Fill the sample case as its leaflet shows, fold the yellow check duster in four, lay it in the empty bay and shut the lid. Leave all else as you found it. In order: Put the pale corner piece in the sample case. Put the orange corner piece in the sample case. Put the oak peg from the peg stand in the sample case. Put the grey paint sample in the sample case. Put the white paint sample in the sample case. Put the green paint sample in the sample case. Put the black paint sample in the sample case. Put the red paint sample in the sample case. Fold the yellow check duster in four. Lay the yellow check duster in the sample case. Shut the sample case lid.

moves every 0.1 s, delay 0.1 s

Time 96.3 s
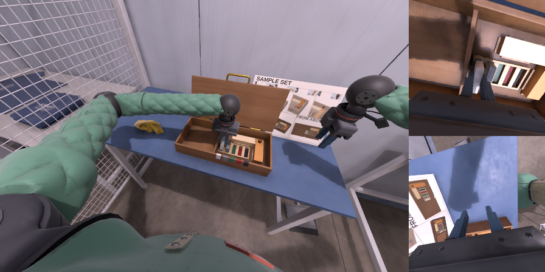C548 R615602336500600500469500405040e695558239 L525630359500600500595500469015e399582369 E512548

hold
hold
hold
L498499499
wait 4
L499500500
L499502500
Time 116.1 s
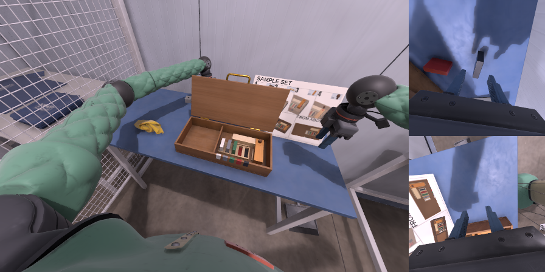C548 R615602336500600500469500405040e695558239 L514629452524594476572500570050e411572374 E512548

L499519498500501500500
L499511498
L499504499501501500500
hold
hold
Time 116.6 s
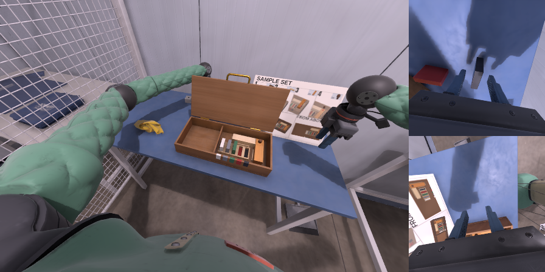C548 R615602336500600500469500405040e695558238 L514637451523594476573500568050e413576373 E512548

L499499499500500500460
L499499499500500500460
L499499499500500499460
L499498499500500499460
L499498499500500500473
hold
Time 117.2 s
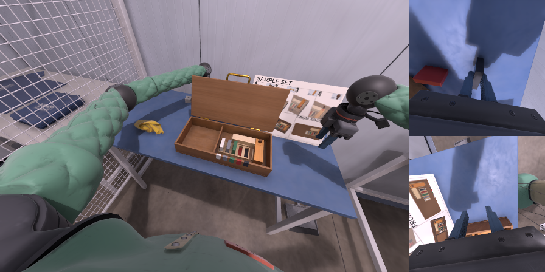C548 R615602336500600500469500405040e695558238 L514637451524594475573499568015e412576373 E512548

L499497499
L499492499
L499485499
L498475499e507488504
L497467499
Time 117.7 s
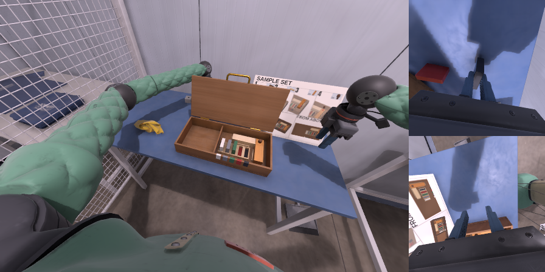C548 R615602336500600500469500405040e695558238 L514634451523594475573499568015e412575373 E512548

L495464498
L491465497500501500500
L481468496500503500500
L471473494499504500500
L458482493499505500500e478494494
